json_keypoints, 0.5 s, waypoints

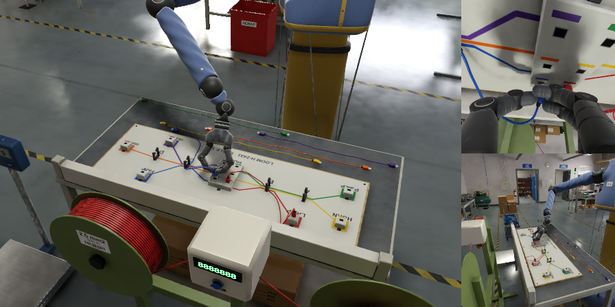R 796 -428 74, 64 -9 -76, 13 99 -1, 0, tips 0 -12 160, 15 0 157, -15 18 162. Base. Camera 1975 -197 1184, -76 -10 -64, -13 99 0
{"arm": {"points": [718.8, -416.9, 165.4, 794.6, -437.5, 74.1, 797.2, -417.7, 74.0], "thumb": [0.0, -12.3, 159.6], "index": [15.2, -0.1, 157.3], "middle": [-15.2, 18.3, 161.6]}, "base": [0.0, 0.0, 0.000]}

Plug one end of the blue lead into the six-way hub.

{"arm": {"points": [722.3, -415.8, 160.1, 796.4, -440.8, 68.5, 798.6, -420.9, 67.0], "thumb": [0.0, -2.8, 153.4], "index": [15.2, -2.3, 155.9], "middle": [-15.2, 4.1, 154.9]}, "base": [-0.1, -0.1, -0.001]}
